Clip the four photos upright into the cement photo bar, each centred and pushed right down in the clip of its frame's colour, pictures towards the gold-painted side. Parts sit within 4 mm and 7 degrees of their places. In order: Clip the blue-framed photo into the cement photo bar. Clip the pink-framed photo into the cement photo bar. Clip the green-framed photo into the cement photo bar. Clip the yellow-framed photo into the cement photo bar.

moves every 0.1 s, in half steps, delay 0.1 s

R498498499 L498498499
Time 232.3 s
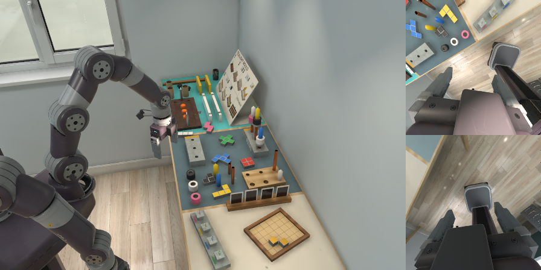C538 R429739371501600500449500414094e392622369 L455716503499600499449499414094e418610472

B501502502
B502506507
B505513514
L499500502 B508520521
R501500503 B510527528
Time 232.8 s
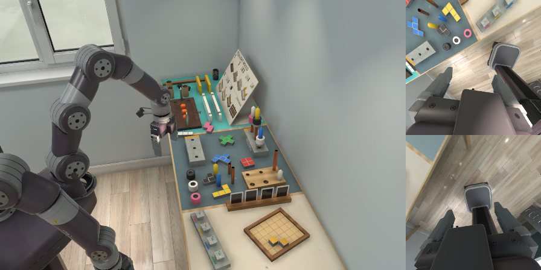C538 R434739377501600500452500412094e398622374 L455716509500600500452499412094e420611477

B512533535
B514539542
B516544548
B517549553
B519554558
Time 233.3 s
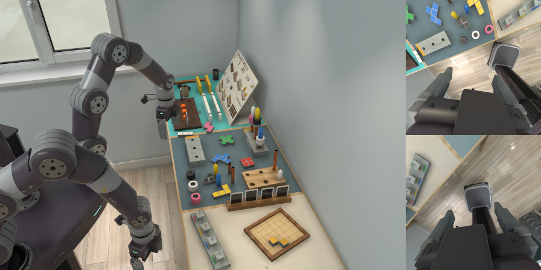C538 R455739405501600500466500406094e420622396 L456716539500600499466499406094e426611502

B520559563
B521563567
B522566571
B523567572
B523569573
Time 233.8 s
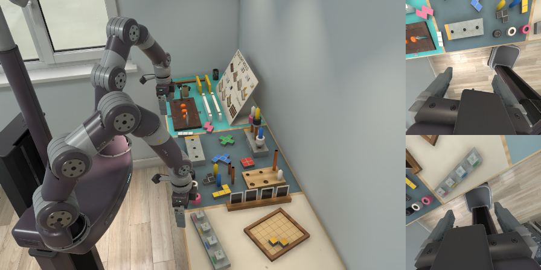C538 R479739455501600500490500401094e446622437 L447717585500600499490499401094e427611541

B523571576
B523571576
B523570574
B523569572
B522567571
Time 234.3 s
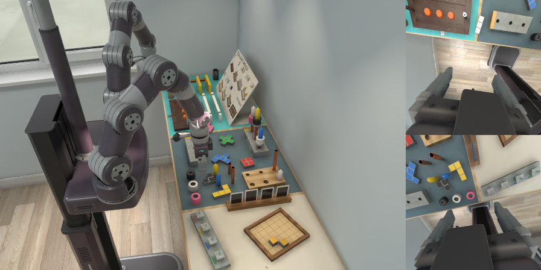C538 R490739515501600500517500401094e464622489 L424717632500600499517499401094e417611584

B521564569
B521562567
B520557562
B519554558
B517549553
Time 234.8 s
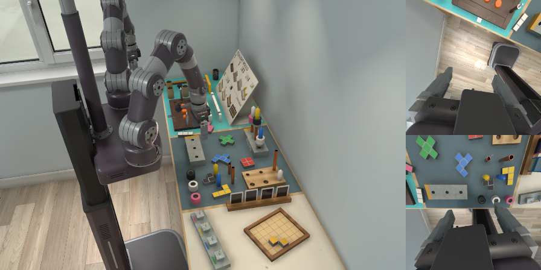C538 R486739567501600500539500408094e467622536 L395717666500600499540499408094e399610617

B515545548
B514538541
B512531534
B510525527
B507519521
